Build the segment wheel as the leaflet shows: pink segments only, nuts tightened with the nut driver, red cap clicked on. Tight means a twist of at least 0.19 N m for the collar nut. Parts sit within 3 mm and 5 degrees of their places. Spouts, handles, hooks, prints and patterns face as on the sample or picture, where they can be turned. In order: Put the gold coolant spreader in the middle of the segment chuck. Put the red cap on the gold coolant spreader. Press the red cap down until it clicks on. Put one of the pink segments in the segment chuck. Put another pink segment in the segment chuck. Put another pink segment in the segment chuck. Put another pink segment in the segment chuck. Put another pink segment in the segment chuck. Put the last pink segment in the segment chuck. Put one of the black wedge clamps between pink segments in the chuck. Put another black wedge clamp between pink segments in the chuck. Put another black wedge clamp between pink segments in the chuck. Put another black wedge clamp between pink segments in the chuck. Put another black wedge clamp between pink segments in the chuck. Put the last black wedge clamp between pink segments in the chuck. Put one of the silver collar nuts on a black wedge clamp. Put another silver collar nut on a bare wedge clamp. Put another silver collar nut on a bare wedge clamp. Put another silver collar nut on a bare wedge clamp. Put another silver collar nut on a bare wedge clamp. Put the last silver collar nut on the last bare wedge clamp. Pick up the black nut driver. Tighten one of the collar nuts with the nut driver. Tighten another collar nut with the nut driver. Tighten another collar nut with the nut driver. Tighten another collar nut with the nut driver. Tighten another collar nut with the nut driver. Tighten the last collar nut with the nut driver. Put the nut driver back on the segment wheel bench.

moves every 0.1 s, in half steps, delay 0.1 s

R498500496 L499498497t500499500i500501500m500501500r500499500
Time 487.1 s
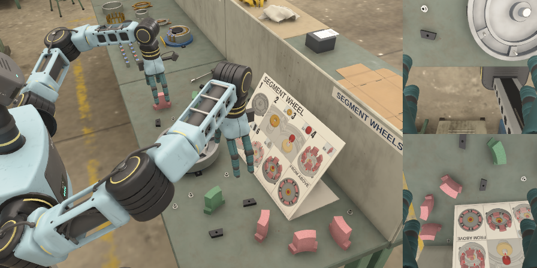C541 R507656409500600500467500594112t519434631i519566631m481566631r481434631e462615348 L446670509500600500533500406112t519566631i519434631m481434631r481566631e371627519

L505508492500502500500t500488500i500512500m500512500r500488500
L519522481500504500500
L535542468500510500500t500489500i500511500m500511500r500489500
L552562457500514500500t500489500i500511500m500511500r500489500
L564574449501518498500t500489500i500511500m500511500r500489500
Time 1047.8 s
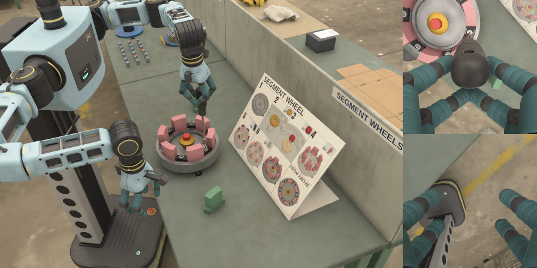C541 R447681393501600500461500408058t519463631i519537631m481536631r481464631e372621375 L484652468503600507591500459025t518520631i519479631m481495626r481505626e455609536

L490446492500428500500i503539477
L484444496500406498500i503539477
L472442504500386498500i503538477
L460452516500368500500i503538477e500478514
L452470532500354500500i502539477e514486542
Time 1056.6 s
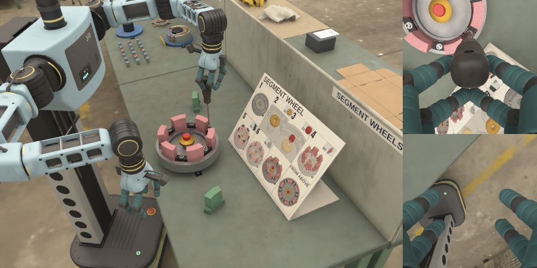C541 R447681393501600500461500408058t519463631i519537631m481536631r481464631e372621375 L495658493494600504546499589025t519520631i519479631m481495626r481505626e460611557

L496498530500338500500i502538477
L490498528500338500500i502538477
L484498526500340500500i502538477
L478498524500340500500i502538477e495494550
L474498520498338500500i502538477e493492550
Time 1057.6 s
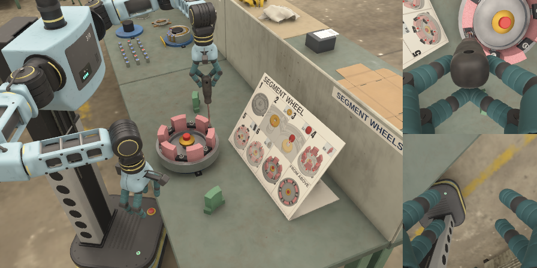C541 R447681393501600500461500408058t519463631i519537631m481536631r481464631e372621375 L490658500501600493401500488025t519520631i519479631m481495626r481505626e458609574

L476500486500338500500i502538477
L480498482500340500500i502538477
L484498478500340500500i502538477
L490498480498364500500i502538477e500480468
L494498486498410500500i502538477e500486476
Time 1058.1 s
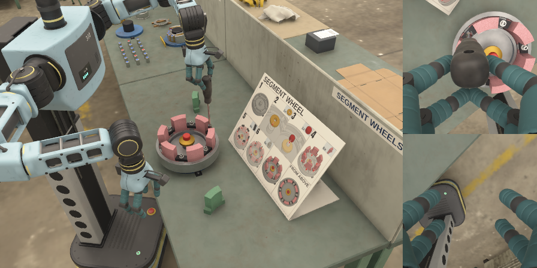C541 R447681393501600500461500408058t519463631i519537631m481536631r481464631e372621375 L486658497507600497464500407025t519520631i519479631m481495626r481505626e458605571

Li502538477
Li502538477
Li502538477
Li502538477
Li502538477
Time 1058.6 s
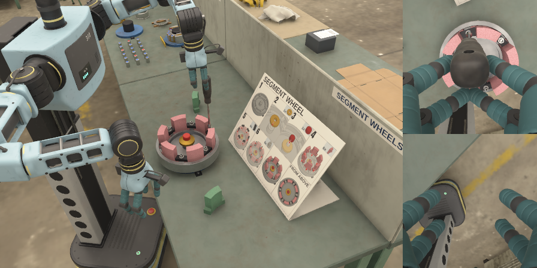C541 R447681393501600500461500408058t519463631i519537631m481536631r481464631e372621375 L485658495507600499503499400025t519520631i519479631m481495626r481505626e458603569

L498500506500508498500i502538477
L498504510500526498500i502538477
L500506516500558500500i502538477
L502506522500600500500i502538477
L506504526500634500500i502538477
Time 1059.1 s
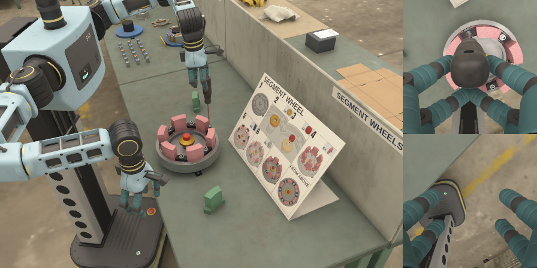C541 R447681393501600500461500408058t519463631i519537631m481536631r481464631e372621375 L485658496507600498485499401025t519520631i519479631m481495626r481505626e458604570

L512504526500654500500i502538477e500522526
L518504524500662500500i502538477e500518518
L522504520500666500500i502538477
L526504514500666500500i502539477
L528504508500666500500i502539477
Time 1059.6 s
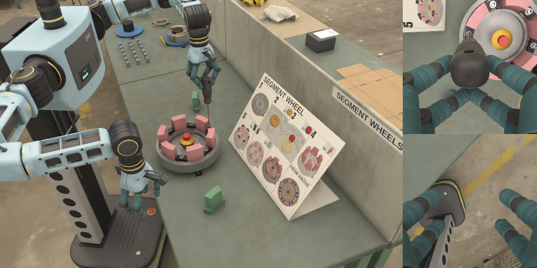C541 R447681393501600500461500408058t519463631i519537631m481536631r481464631e372621375 L488658500502600493408499461025t519520631i519479631m481495626r481505626e458608575

L528504502500668500500i502539477e508518472
L526500494500668500500i502538477e508512460
L522498488500668498500i502538477e508508452
L518498482500668498500i502538477e507506444
L512498480500666498500i502538477e507506440
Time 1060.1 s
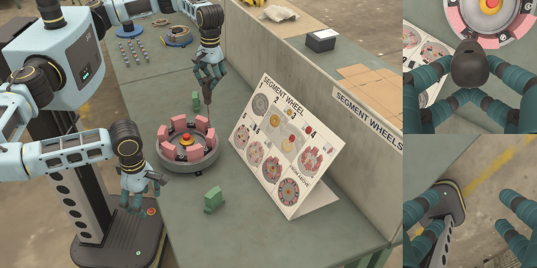C541 R447681393501600500461500408058t519463631i519537631m481536631r481464631e372621375 L494659499494600495425499566025t519520631i519479631m481495626r481505626e459611570

L508500476500666500500i502538477e503504440
L502500474500666500500i502538477e501500442
L496498474500668500500i503538477
L490498476500668500500i503538477
L484498478500668500500i503538477
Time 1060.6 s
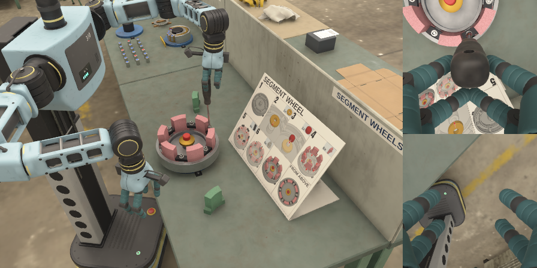C541 R447681393501600500461500408058t519463631i519537631m481536631r481464631e372621375 L495659494493600503527499596025t519520631i519479631m481495626r481505626e460612559

L478498482500666500500i503538478e498500482
L474498486500666500500i503538478e498498494
L470498492500666500500i503538478e500494502
L470498498500666500500i503538477e500500516
L470498506500666500500i503538478e502500522
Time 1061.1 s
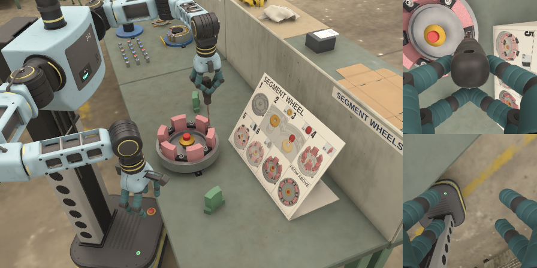C541 R447681393501600500461500408058t519463631i519537631m481536631r481464631e372621375 L491659491500600508598499518025t519520631i519479631m481495626r481505626e460612556

L470500510500666502500i503538478e500504534
L472498516500666502500i503538478e500504538
L476498522500666500500i503538478e500506542
L482498522500640500500i503538478
L488498516500592500500i503538478
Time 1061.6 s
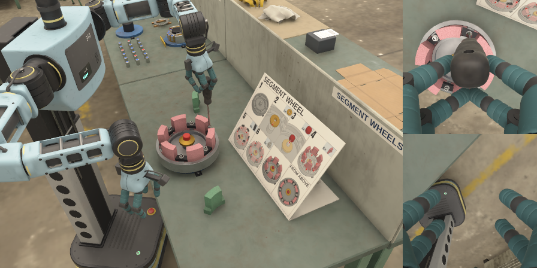C541 R447681393501600500461500408058t519463631i519537631m481536631r481464631e372621375 L486659493507600504559499419025t519520631i519479631m481495626r481505626e460612563

Li503538478
Li503538478
Li503538478
L498498504500502500500i503538478
L498498504i503538478
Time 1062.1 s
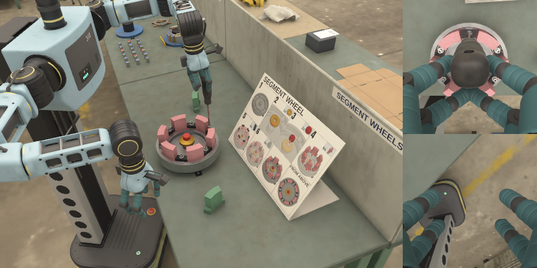C541 R447681393501600500461500408058t519463631i519537631m481536631r481464631e372621375 L486659494507600502533499406025t519520631i519479631m481495626r481505626e460613566

Li503538478
Li503538478
L498496502i503538478
L498492502500496500500i503538478
L500490498500476500500i503538478
L502492494500442500500i503538478
L506494488500406498500i503538478
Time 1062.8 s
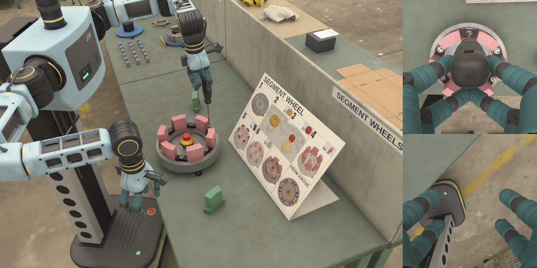C541 R447681393501600500461500408058t519463631i519537631m481536631r481464631e372621375 L486658494507600502539499408025t519520631i519479631m481495626r481505626e460613566

L512498486500374498500i503538478
L518498486500356498500i503538478e500492456
L522498490500346500500i503538478e498490460
L524498494500342500500i503538478
L524498502500340498500i503538478
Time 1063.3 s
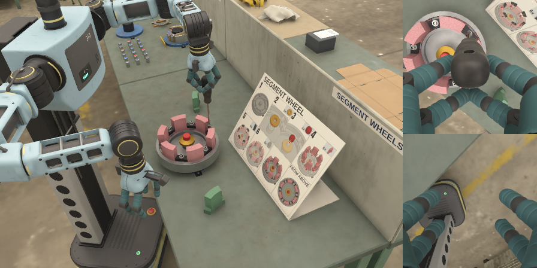C541 R447681393501600500461500408058t519463631i519537631m481536631r481464631e372621375 L489658491503600507595499470025t519520631i519479631m481495626r481505626e460612559

L524498506500340498500i503538478
L524498512500338498500i503538478e500500486
L520500518500338500500i503538478e500498498
L518500522500338500500i503538478
L512498526500340500500i503538478
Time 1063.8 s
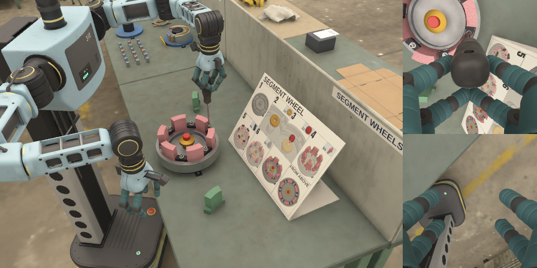C541 R447681393501600500461500408058t519463631i519537631m481536631r481464631e372621375 L494658492495600506571499570025t519520631i519479631m481495626r481505626e460612556

L508498530500340500500i503538478
L502498530500340500500i503538478e500500538
L496498532500338500500i503538478e498498548
L490498530500338500500i503538478e498496548
L484498528500338500500i503538478e497496550
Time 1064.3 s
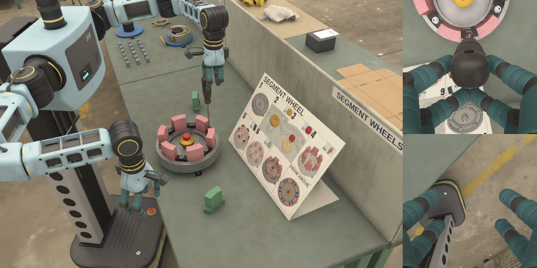C541 R447681393501600500461500408058t519463631i519537631m481536631r481464631e372621375 L495658497493600499472499596025t519520631i519479631m481495626r481505626e460612562

L478498522498338500500i503538478e495494550
L474498518498338500500i503538478e492492548
L472498514498340500500i503538478e492490540
L470498508498340502500i503538478e492488532
L470498502498340502500i503538478e494486520
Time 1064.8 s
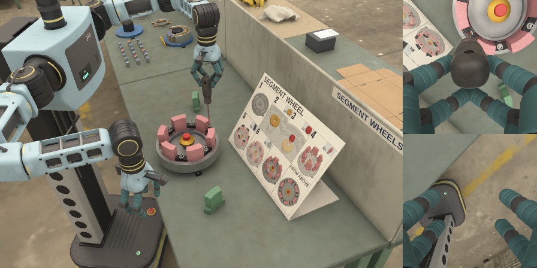C541 R447681393501600500461500408058t519463631i519537631m481536631r481464631e372621375 L491658500498600493402500520025t519520631i519479631m481495626r481505626e459611572

L470498496500338502500i503538478e496484506
L474498490500338500500i503538478e498482494
L476498486500338500500i503538478e498480488
L480498482500338500500i503538478e500478476
L484498478498338500500i503538478e502478464
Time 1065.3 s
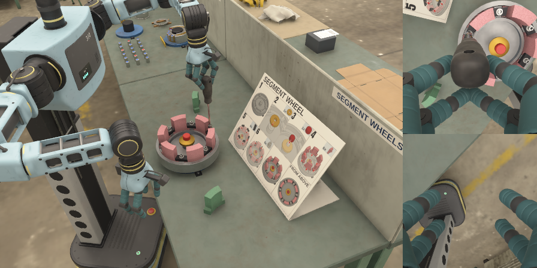C541 R447681393501600500461500408058t519463631i519537631m481536631r481464631e372621375 L487658499505600495436499423025t519520631i519479631m481495626r481505626e458607574

L490498480498364500500i503538478
L494498488498410498500i503538478
Li503538478
Li503538478
L498498502500494500500i503538478
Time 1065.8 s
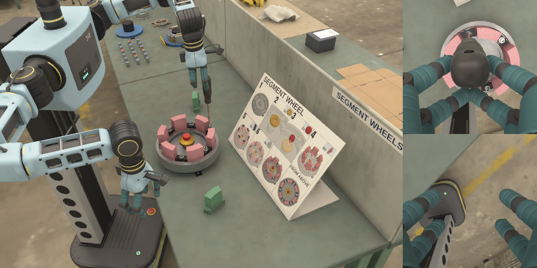C541 R447681393501600500461500408058t519463631i519537631m481536631r481464631e372621375 L485658495508600499502499400025t519520631i519479631m481495626r481505626e458604569

Li503538478
Li503538478
Li503538478
L498502504500510500500i503538478
L496506508500526500500i503538478
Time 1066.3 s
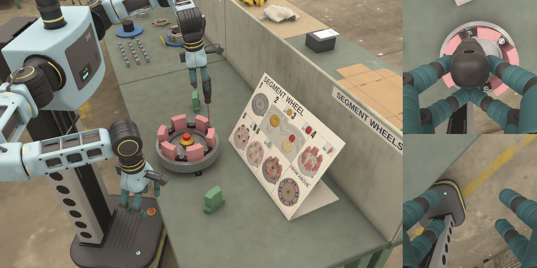C541 R447681393501600500461500408058t519463631i519537631m481536631r481464631e372621375 L485658495507600499503499400025t519520631i519479631m481495626r481505626e458604569

L498506514500558500500i503538478
L502504520500600500500i503538478
L506504524500634500500i503538478e500520526
L512504526500654500500i503538478e500520524
L518504524500664500500i503538478e500518518
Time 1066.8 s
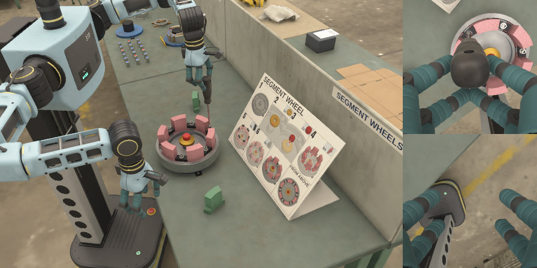C541 R447681393501600500461500408058t519463631i519537631m481536631r481464631e372621375 L486659498506600496451499413025t519520631i519479631m481495626r481505626e458606572

L522504520500666500500i503538478e502522510
L524504514500668500500i503538478e504522498
L526504508500668500500i503538478e506520486
L526504502500668500500i503538478e508516472
L526504494500668500500i503538478e510514458
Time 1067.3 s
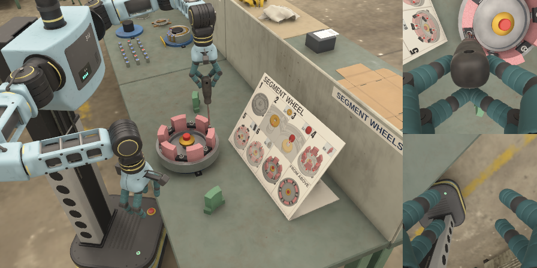C541 R447681393501600500461500408058t519463631i519537631m481536631r481464631e372621375 L490659500499600492400499505025t519520631i519479631m481495626r481505626e458610574

L522504488502668500500i503538478e507510450
L520504484502668500500i503538478
L514504480502668500500i503538478
L508504476500668500500i503538478
L502504474500668500500i503538478e501504444
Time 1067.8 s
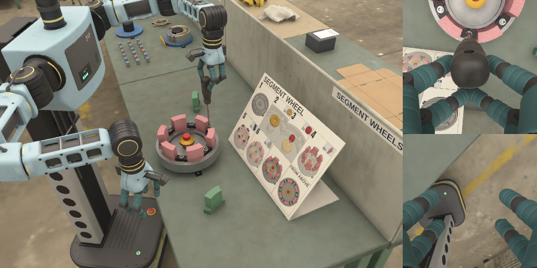C541 R447681393501600500461500408058t519463631i519537631m481536631r481464631e372621375 L495659497493600498461499592025t519520631i519479631m481495626r481505626e460612565

L496504474500668500500i503538478e499500450
L490504476500668498500i503538478e500500460
L486504478500668498500i503538478e498500472
L480504482500668500500i503538478e498500482
L476504486500668500500t499475490i503538478e498500494
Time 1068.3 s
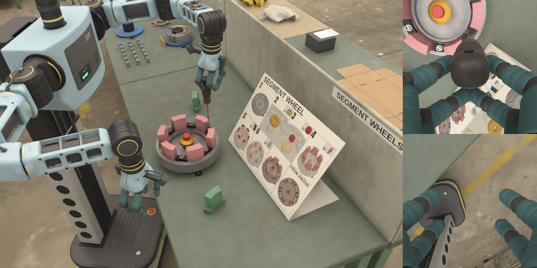C541 R447681393501600500461500408058t519463631i519537631m481536631r481464631e372621375 L494659492495600505566499576025t519520631i519479631m481495626r481505626e460612557

L472504490500668500500i503538478e500500502
L470504496500668500500i503538478e500502516
L470504504500668500500i503538478e500502528
L470504510500668500500i503538478e502506532
L472504516500668500500i503538478e500506544
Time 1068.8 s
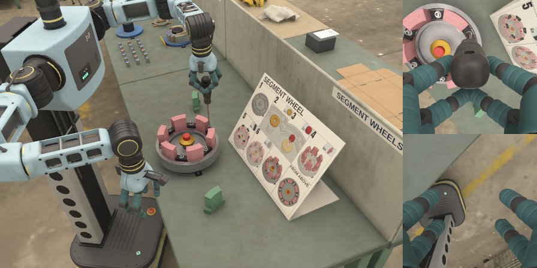C541 R447681393501600500461500408058t519463631i519537631m481536631r481464631e372621375 L489659491503600507597499474025t518520631i519479631m481495626r481505626e460612558

L476504522500670500500i503538479e500508546
L482504522500642500500t501476490i503538479
L488504516500594502500i503538479
Li503538479
L496504504500520502500i503538479
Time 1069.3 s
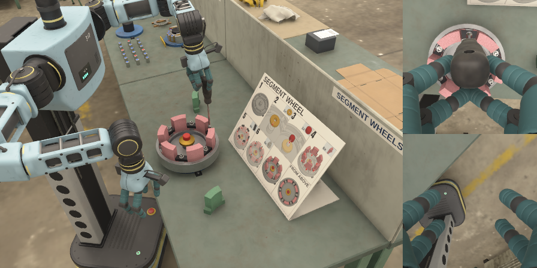C541 R447681393501600500461500408058t519463631i519537631m481536631r481464631e372621375 L486659494508600502537499407025t519520631i519479631m481495626r481505626e460613565

Li503538479
Li503538478
Li503538478
Li503538478
L498500504500498500500i503538478
L498496502500496500500i503538478
L500494500500476500500i503538478
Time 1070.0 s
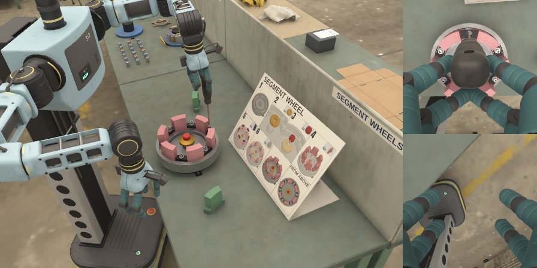C541 R447681393501600500461500408058t519463631i519537631m481536631r481464631e372621375 L485659494508600502533499405025t519521631i519479631m481495626r481505626e460613566

L502494494500442500500i503538478
L506494490498404500500i503538478
L510496486498374500500i503538478e502492458
L516498486500356500500i503538479e500494456
L520498488500346500500i503538479e500492454
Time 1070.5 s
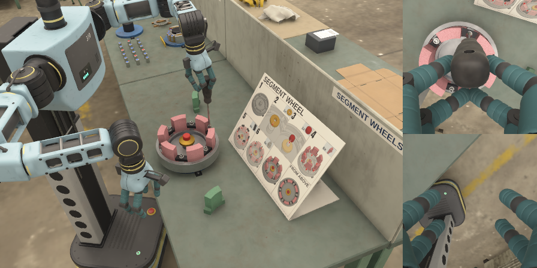C541 R447681393501600500461500408058t519463631i519537631m481536631r481464631e372621375 L487658492506600504568499427025t519521631i519479631m481495626r481505626e460613563

L524498494500342498500i503538479e498494464
L526498500500340498500i503538479e498496470
L526498506500340498500i503538479e498500478
L524498512500338498500i503538479e500500484
L520498518500338500500i503538479e502502494
